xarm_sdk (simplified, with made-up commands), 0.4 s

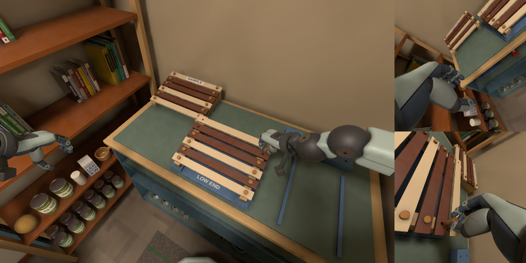R 495 -241 162, 20 -13 -97, 86 51 11, 6, tips 12 29 104, 21 46 105, 4 48 105, -9 36 47. L 396 379 257, 1 -1 -100, -94 34 -1, 45, tips 13 -11 104, 18 -68 105, 3 -68 106, -11 -68 102. Base. Head 0 49. Camera 131 1 671, 66 0 -75, 0 -100 0
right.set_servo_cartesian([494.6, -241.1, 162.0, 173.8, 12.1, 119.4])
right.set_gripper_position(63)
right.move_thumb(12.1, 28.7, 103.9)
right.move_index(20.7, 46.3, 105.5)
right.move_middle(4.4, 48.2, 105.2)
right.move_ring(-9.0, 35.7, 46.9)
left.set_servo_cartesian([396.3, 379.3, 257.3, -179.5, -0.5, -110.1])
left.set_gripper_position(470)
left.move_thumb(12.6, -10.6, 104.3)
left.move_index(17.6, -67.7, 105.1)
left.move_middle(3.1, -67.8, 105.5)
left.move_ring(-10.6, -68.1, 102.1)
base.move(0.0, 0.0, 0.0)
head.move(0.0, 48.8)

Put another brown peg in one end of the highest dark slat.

right.set_servo_cartesian([495.6, -242.1, 157.3, 173.6, 12.0, 119.2])
right.set_gripper_position(0)
right.move_thumb(13.7, 40.5, 99.7)
right.move_index(18.9, 39.5, 102.9)
right.move_middle(4.6, 43.0, 103.1)
right.move_ring(-8.5, 35.3, 47.2)
left.set_servo_cartesian([396.2, 378.8, 257.5, -179.4, -0.5, -110.1])
left.set_gripper_position(472)
left.move_thumb(12.7, -10.2, 104.1)
left.move_index(17.7, -67.5, 104.8)
left.move_middle(3.1, -68.0, 105.6)
left.move_ring(-10.6, -68.3, 102.1)
base.move(-0.1, -0.1, 0.0)
head.move(-0.1, 48.6)
